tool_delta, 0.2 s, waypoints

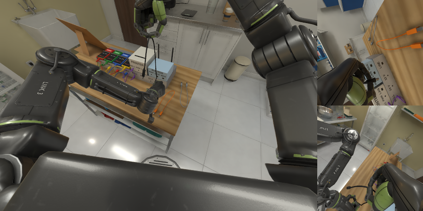R -32 170 369, -7 98 -17, -93 -1 37, 0, tips 18 38 106, 19 51 108, 7 45 64, -10 43 57, -22 42 51. L -36 450 410, -45 45 77, -89 -19 -41, 0, tips 17 -35 106, 19 -55 108, 7 -44 64, -10 -42 57, -21 -41 52. Base. Head 7 57. Camera 605, 0 84 54, 100 0 0

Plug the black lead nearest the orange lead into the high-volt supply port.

R491462508500500500501t501510495i502491494m500500499r500500500l501499500 L498502499501504500500t503479487i504519486m500499500r500500500l500500500 B500500500
